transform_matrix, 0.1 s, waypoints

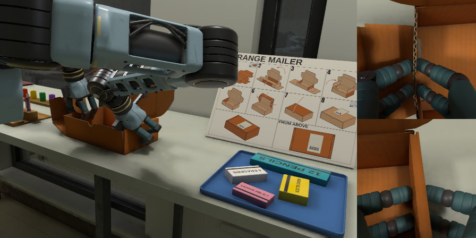R 466 -106 878, 60 -8 -79, -7 -100 6, 7, tips 19 -11 106, 19 13 107, -19 14 107, -19 -9 105. L 440 122 901, 25 -1 -97, -4 -100 0, 0, tips 18 4 129, 19 -8 125, -19 -8 126, -19 6 126. Base. Camera -157 -618 1174, 81 52 -27, 55 -83 5
right matrix: 0.795 -0.066 0.603 0.466 -0.018 -0.996 -0.085 -0.106 0.606 0.056 -0.793 0.878; gripper: 0.007; thumb: 0.019 -0.011 0.106; index: 0.019 0.013 0.107; middle: -0.019 0.014 0.107; ring: -0.019 -0.009 0.105
left matrix: 0.968 -0.043 0.246 0.440 -0.042 -0.999 -0.011 0.122 0.246 0.000 -0.969 0.901; gripper: 0.000; thumb: 0.018 0.004 0.129; index: 0.019 -0.008 0.125; middle: -0.019 -0.008 0.126; ring: -0.019 0.006 0.126
base: 0.000 0.000 0.000

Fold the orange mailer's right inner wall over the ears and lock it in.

right matrix: 0.787 -0.037 0.616 0.468 -0.006 -0.999 -0.051 -0.106 0.617 0.037 -0.786 0.880; gripper: 0.006; index: 0.019 0.012 0.107; ring: -0.019 -0.008 0.104
left matrix: 0.969 -0.044 0.242 0.440 -0.042 -0.999 -0.014 0.122 0.243 0.003 -0.970 0.900; thumb: 0.019 -0.018 0.114; index: 0.019 0.011 0.115; middle: -0.019 0.008 0.117; ring: -0.019 -0.010 0.116
